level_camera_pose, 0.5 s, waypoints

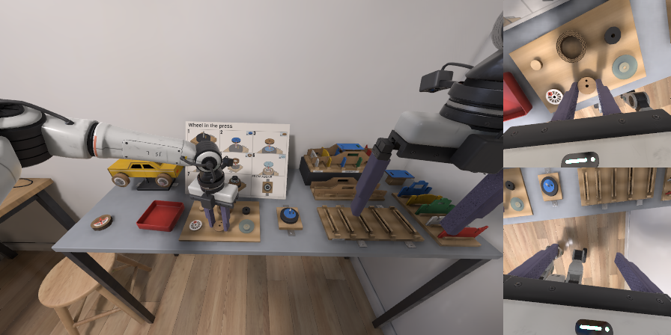R 256 231 188, 0 100 0, 96 0 -27, 128. L -105 466 343, 0 100 0, 96 0 -28, 40. Base. Camera 501, 0 57 82, 100 0 0
R564558297500600500596500473128 L474616336500600500596500472040 B500500500

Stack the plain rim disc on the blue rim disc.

L485604338501600500586499449031
